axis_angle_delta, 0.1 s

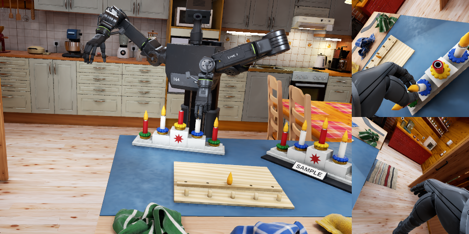R 493 -282 337, 0 0 -100, 100 0 0, 81, tips 13 -10 103, 18 89 104, 3 90 105, -11 90 102, -24 88 86. L 416 183 157, -36 -10 -93, -89 -24 38, 14, tips 12 -26 104, 20 -52 105, 5 -52 104, -8 -34 50, -17 -34 45. Base. Camera 1595 601 480, -88 -39 -26, -42 90 7

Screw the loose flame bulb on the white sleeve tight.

right position: 0.0 0.0 0.0
left position: 0.2 -0.2 -0.1; rotation: -0.01 0.00 -1.00 37.0; gripper: 0.0; thumb: 0.2 -1.2 -0.4; index: -0.1 0.6 -0.2; middle: 0.0 0.5 -0.2; ring: 0.0 -0.1 -0.2; little: 0.0 0.0 -0.2
